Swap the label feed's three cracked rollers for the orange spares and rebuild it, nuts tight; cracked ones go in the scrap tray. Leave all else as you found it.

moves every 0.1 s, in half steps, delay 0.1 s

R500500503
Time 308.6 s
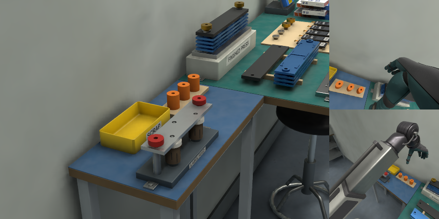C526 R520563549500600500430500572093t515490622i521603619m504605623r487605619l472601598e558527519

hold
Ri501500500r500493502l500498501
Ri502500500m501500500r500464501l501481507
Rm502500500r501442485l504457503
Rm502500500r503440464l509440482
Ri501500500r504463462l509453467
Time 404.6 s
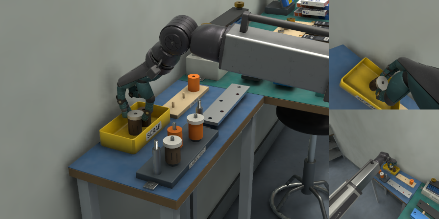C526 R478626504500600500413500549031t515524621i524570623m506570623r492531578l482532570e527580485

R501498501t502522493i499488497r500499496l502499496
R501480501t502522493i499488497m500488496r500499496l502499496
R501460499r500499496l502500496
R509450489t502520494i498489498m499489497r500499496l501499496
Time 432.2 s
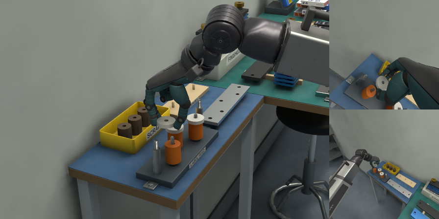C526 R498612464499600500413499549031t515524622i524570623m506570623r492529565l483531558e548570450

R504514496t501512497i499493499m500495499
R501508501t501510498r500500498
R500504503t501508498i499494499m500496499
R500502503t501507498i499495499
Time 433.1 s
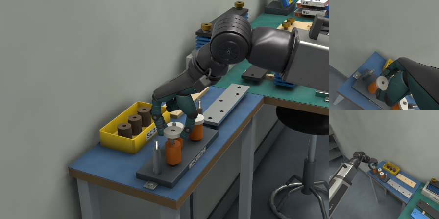C526 R499615463500600500413500549030t515524622i524570623m506570623r492529566l483531558e549572450

Rr500500497l500500499
R500502503t501513497
R498506504t501510497i499492498m500494498
R498508507t501508498i499494499m500496499l501500500
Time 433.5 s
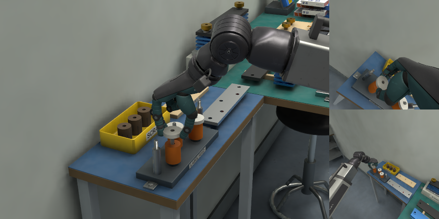C526 R499616463500600500413500549030t515525622i524570623m506570623r492529564l483531557e549572450

R498510507t501507498i499496499m500497499l501500501
R500510506t501509498i499495499l501500502
R500508503t501510498
R501504501t501511497i499494499m500496498l501500501
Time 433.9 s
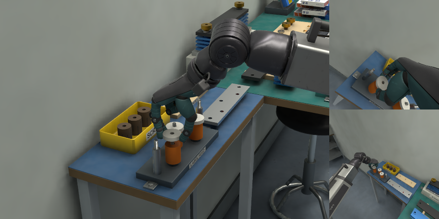C526 R499618464500600500413500549030t515524622i524570623m506570623r492529564l483531557e549574450

R501502501t501513497i499493499m500495499l501500500
hold
Rt501514496i499492498m500494498
Rt501513497i499492499
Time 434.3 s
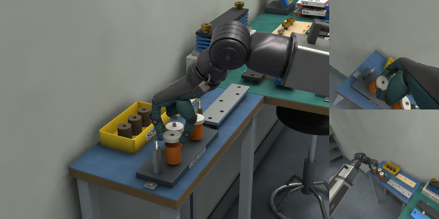C526 R499618464500600500413500549030t515525622i524570623m506570623r492529564l483531557e549574450

R500506503t501507498i500496499m500497499r500500499
R501516501t501500500i500501500m500500501r500500501l500500501
R501518501t500499500m500501500r499500500l500500501
Ri500501500m500501500r500500499l501500500
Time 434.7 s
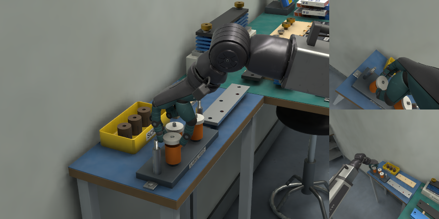C526 R499620463500600500413500549032t516524622i524571623m506571623r492529565l483531557e549576450

Rt500499500i500501500m500501500r500500499l500500499
Rt500499500i500501500m500501500
R500492503t500495500i500505500m500505500r500500501l500500501
R500476503t500492500i500508500m500508500r499501507l500501505
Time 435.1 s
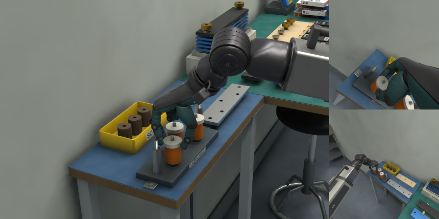C526 R499621463500600500413500549035t515522622i524572623m506572623r492529564l482530557e549576450

R501468504t500490500i500510500m500510500r499500506l500500505
R502468509t500489500i500510500m500510500l500501509
R509474522t500490500i500509500m500509500r500502507l500501507
R519484539r500501503l500501504
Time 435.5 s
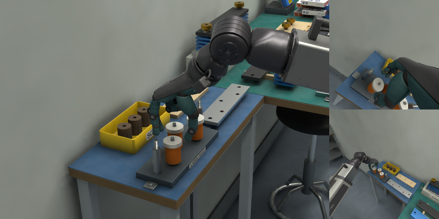C526 R499614465500600500413500549059t515510622i524585623m506584623r492529571l482531564e550570452

R531496558r500501503l500501502
R541506579t500499500r500501503l500501502
R545512589
R546516590l500500504
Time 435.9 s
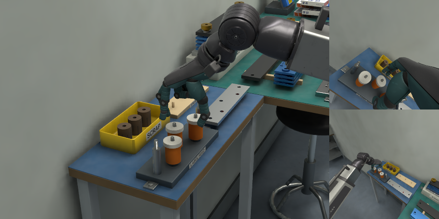C526 R507614479500600500413500549068t515506622i524589623m506588623r492531577l482532568e557571465

R546516590
R547516592
R546514590
R546514588
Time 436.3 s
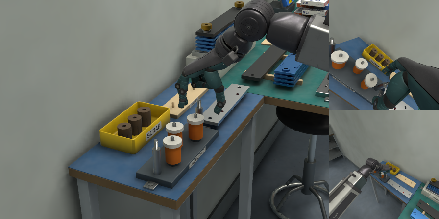C526 R517618499500600500412500548068t515506622i524589623m506589623r492532578l482532571e566574481

R547514589
R546514590
R543518587
R542520580
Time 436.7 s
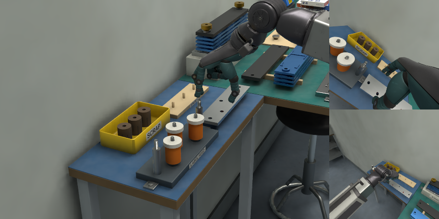C526 R527621518500600499412500548068t515506622i524589623m506589623r492532578l482532571e574577497

R533522561
R519528537
R508526517
R501514507
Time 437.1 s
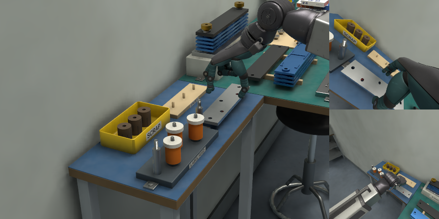C526 R533626529500600500412500548068t515506622i524589623m506589623r492532578l482532571e578582504

R500506503
R501504501
hold
hold
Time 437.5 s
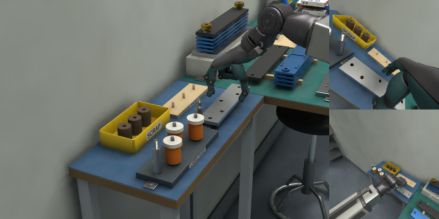C526 R533628530500600500413500548068t515506622i524589623m506589623r492532578l482532571e578582504

hold
R497512503500498500500
R496522504
R497520503500498500500
R499516501
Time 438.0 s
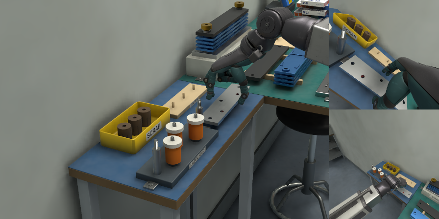C526 R533631530500600500412500547068t515506622i524589623m506589623r492532578l482532571e577585504

R501512501
R501506501
hold
hold
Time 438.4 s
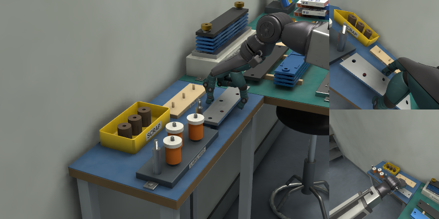C526 R533633530500600500412500547068t515506622i524589623m506589623r492532578l482532571e577587504

hold
Rt500503500i500499500m500497500
Rt500506500i500495500m500493500
Rt500509500i500492500m500490500
Rt500510500i500490500m500495500
Rt500508500i500496500m500495500
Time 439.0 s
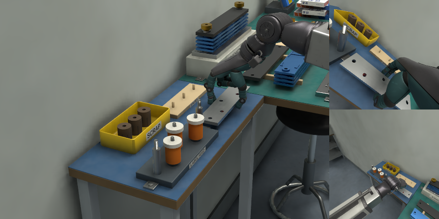C526 R533633530500600500412500547051t515514622i524581623m506580623r492532578l482532571e577586504

Rt500494500i500496500m500496500
Rt500501500i499496500m500494499l501500499
Rt501518496i499489499m500489497r500499496l501500497
Rt502533491i498484497m499483494l502499496
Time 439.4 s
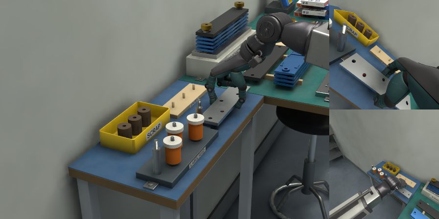C526 R533633530500600500412500547048t515514622i524577623m506576623r492531577l482532570e577586504

Rt503534489i498483497m499482494r500499496l502499496
R499490501t503537488i498479496m499478493r500499496l502500496
R499472501t503536488r500499496l501499496
R501446501t502532490i499481497m500481494r500499496l501499496
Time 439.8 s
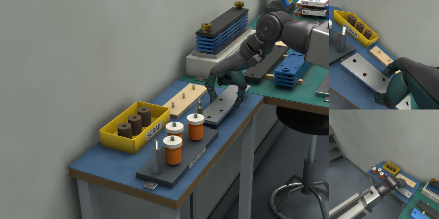C526 R532629530500600500412500547046t516515622i523576623m505575623r492530572l483530563e577584504

R501418501t501527493i500486498m500485496r500499496l501499496
R496412496t500520495i500490499m500489497r500499496l501500497
R490426485t500514497i500492499m500491498r500499496l501500498
R479448468t500510498i499494500m500493499r500499496l500501498
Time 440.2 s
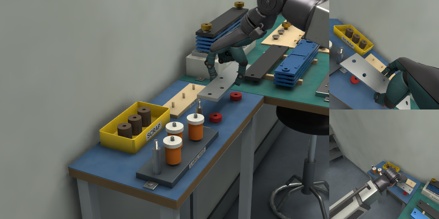C526 R531612527500600500412500547047t515514622i524576623m506576623r492529568l484530559e576570503

R465470443t499507499i500495500m500494499r500500496
R453484424
R448492415r499501498
R448492412t501509498r499501498
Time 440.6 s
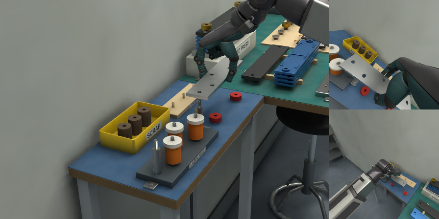C526 R522609512500600500412500547048t514513623i524576623m506576623r492529565l483531558e568567490

R447492411499502501500
R447492411
R447492411
R450494414
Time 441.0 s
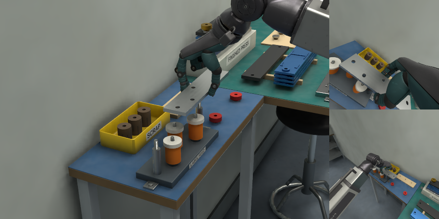C526 R510607492500600500412500548048t515513622i524576623m506576623r492529565l483531557e558565473

R452498419
R464506438
R481518466
R492520488
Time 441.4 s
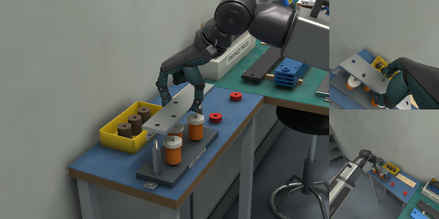C526 R502609478500600500412500548048t516513622i524576623m506576623r492529565l483531557e552567462

R497514497
R501508501
hold
hold
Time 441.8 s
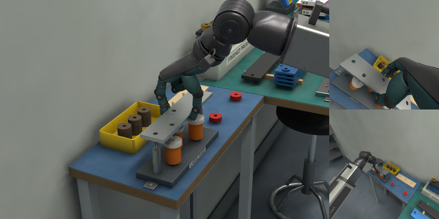C526 R502612477500600500412500548048t516513622i524576623m506576623r492529565l483531557e552569462

R500498503
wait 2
R500502503
R500504503
R500506503
R501508501
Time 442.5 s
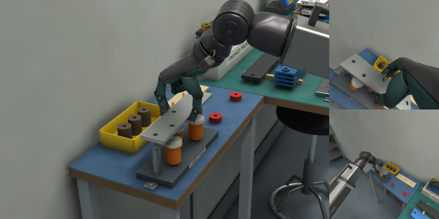C526 R502612477500600500412500548048t516513622i524576623m506576623r492529565l483531557e551570462

R501512501
R501512501
R500506503
hold
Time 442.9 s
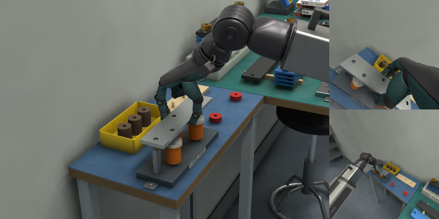C526 R502615477500600500412500548048t516513622i524576623m506576623r492529565l483531557e552572462

hold
R501498501
R501500501
R501504501
R500510503
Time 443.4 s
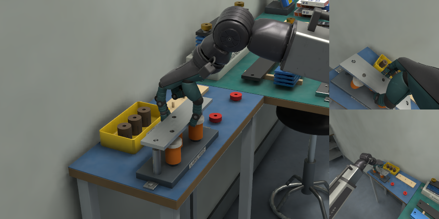C526 R502616477500600500412500548048t516513622i524576623m506576623r492529565l483531557e552572462

R500512503
R500512503
R501508501
hold
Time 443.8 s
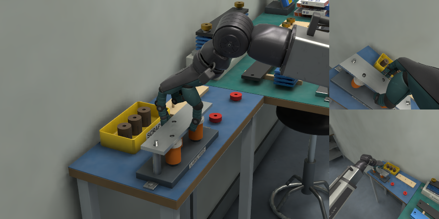C526 R502618478500600500412500548048t516514622i524576623m506576623r492529565l483531557e552575462

hold
Rt500509498i499494499m500493498r500500498
Rt500510498l501500500
Ri499493499
R500500503t501515497i499491499m500490498
Rt501522495i498487499m500487497
Ri498488499
Rt501517497i499490499m499490498
R501500501499498499500t500512498i499493499m499492498
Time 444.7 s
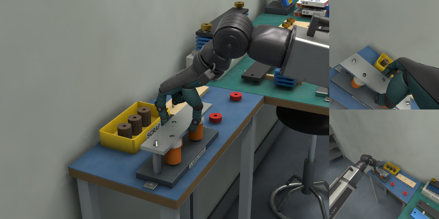C526 R502618478500600500412500548047t516514622i523576623m507576623r492529564l483531557e552575462

Rt500509498i500494499m500494498
R500500503500500500500t500507499i500495500m500495499
Rt500505499i500496500r499500500l501500502
R501498501t500507499i499494500m500494499
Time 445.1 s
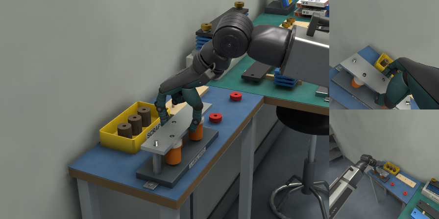C526 R502618477500600500412500548048t516514622i524577623m506577623r492529564l483531557e552575462

R501484501t500506499i499495499
R500470503t500505499i499496499m500495499r500500501l501500503
R502464509t500504499m500496499r500501502l501500504
R509464516t500505499r500501502l500501505
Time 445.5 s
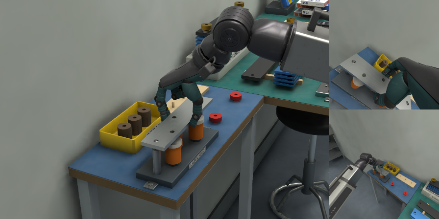C526 R502613478500600500412500548048t516513622i523577623m507576623r492530568l483530560e552570462

R523476538t499507499i500495500m500495499l500501503
R536490562t498508499m500494499r500500498l501500500
R546504579t499501500i501504500m500504500r499501509l500501509
R553512589
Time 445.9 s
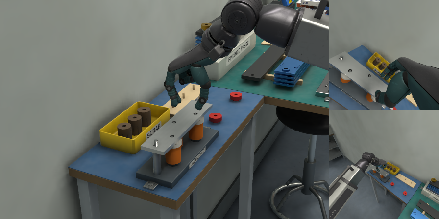C526 R511611492500600500412500547040t515519622i523575623m507574623r492530574l482531566e558568472

R557514594501502499500
R556512592
R548518581
R540526566l500501501
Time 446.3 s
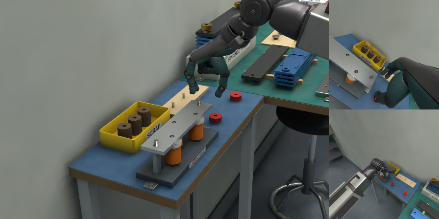C526 R521614509500600500412500548044t515518622i524577622m507577623r491531578l482532570e568571487

R527546545
R514562525
R505558509
R501544501
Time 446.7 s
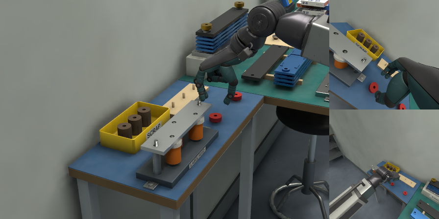C526 R525627515500600500412500548044t515518622i524577622m507577623r491531578l482532570e571581492

R500526500
R500514503
R500506503
hold
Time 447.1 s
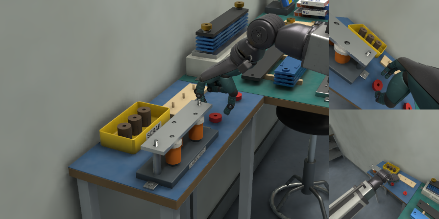C526 R525630515500600500412500548044t515518622i524577622m507577623r491531578l482532570e571584492

hold
R500510500
R501522499
R501522499
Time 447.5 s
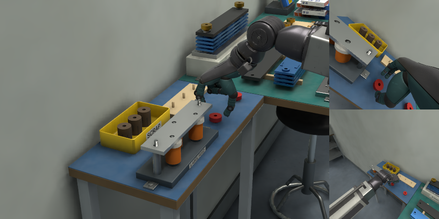C526 R525633515500600500412500548044t515518622i524577622m507577623r491531578l482532570e572586492

R501516501
R501510501
hold
R500502503
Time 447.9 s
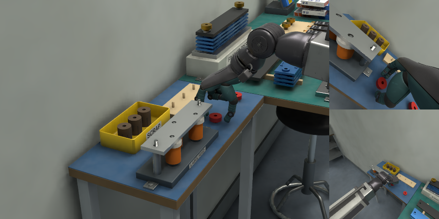C526 R525635515500600500412500548044t515518622i524577622m507577623r491531578l482532570e572588491

R500502503
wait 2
Rt500501500i500499500m500499500
Rt500505500i500495500m500495500
Rt500508500i500492500m500492500
Rt500509500i500490500m500495500
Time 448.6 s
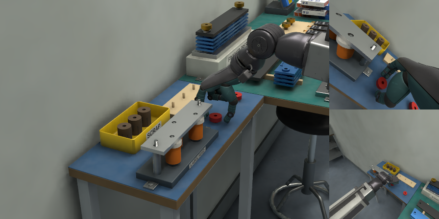C526 R525635515500600500412500548038t515521622i524574622m507574623r491531578l482532570e572588491

Rt500503500i500497500m500495500
Rt500503500i500498500m500496500
Rt501505498m500497499r500500499
Rt502519494i499492499m499492497r500499496l501499497
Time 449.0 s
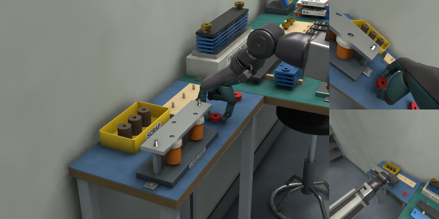C526 R525635515500600500412500548027t515526622i524569623m507568623r491531578l482532570e572588491

R501496501t503524490i498488497m499489495l502499496
R501478501i498487497m499489496r500499496
R500454503t503523491i498485496m500487495r500499496l502500496
R500428503i498484496r500499496l501500496
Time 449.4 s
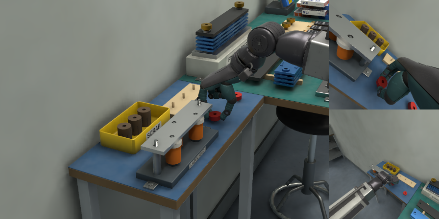C526 R525630515500600500412500548022t515530621i524568623m506567622r491530574l483531565e572584491

R499410501t503524491r500499496l501499496
R492418491t503525490i498484496m500487495r500499496l501499496
R486436478t503527488i498483496m499486495r500499496l501500496
R474458456t503528488r500499496
